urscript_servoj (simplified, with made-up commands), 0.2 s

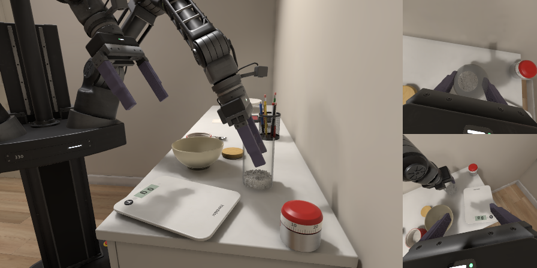R joints -69 30 -24 104 -18 32 27, 471 187 221, 46 30 -84, 54 -84 0, 110. L joints 18 27 6 99 -57 38 65, 598 401 79, 32 27 -91, 64 -77 0, 71. Torso joints 543. Camera 975 -8 282, -81 53 -27, 56 83 -4
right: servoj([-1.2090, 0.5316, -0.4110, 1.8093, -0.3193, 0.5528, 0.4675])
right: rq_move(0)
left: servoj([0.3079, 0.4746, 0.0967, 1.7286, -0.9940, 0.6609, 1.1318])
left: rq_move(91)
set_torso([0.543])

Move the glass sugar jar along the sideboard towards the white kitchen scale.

right: servoj([-1.2086, 0.5321, -0.4108, 1.8083, -0.3190, 0.5532, 0.4672])
left: servoj([0.3087, 0.4778, 0.0962, 1.7267, -0.9941, 0.6598, 1.1316])
left: rq_move(47)
